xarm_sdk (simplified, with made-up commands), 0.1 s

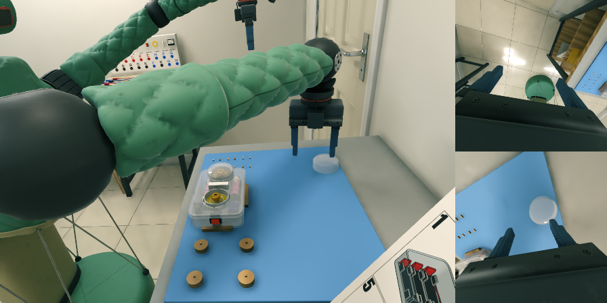R 883 -105 65, -1 0 -100, 97 -23 -1, 73. L 763 340 258, 0 0 -100, 0 -100 0, 110. Base. Camera 738 -693 402, -9 87 -48, 99 4 -11
right.set_servo_cartesian([883.1, -105.1, 65.2, -179.4, 0.0, 77.0])
right.set_gripper_position(563)
left.set_servo_cartesian([762.5, 339.9, 258.2, 179.9, 0.1, 0.0])
left.set_gripper_position(850)
base.move(0.0, 0.0, 0.0)

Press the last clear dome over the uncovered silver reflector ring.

right.set_servo_cartesian([915.2, -96.2, 58.1, -180.0, -0.1, 79.5])
left.set_servo_cartesian([763.0, 340.0, 257.7, 180.0, 0.1, 0.0])
